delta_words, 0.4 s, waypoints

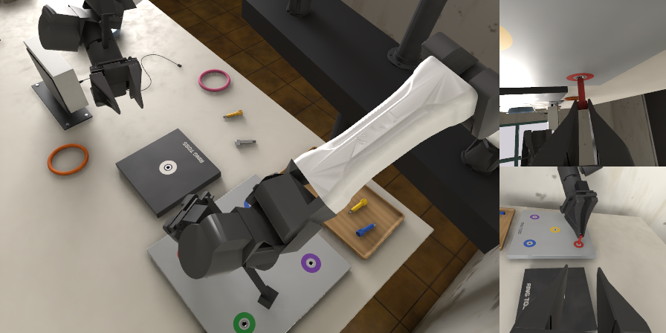R -185 439 441, 42 36 -83, -87 -9 -48, 36. L -77 552 239, -71 58 40, -49 -1 -87, 13. Camera 1406, 3 81 59, 100 -4 0

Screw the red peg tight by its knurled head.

R right 0 tipaway 0 L right 6 down 6 away 3 tipaway 1 ccw 10 tipright 3 open 24
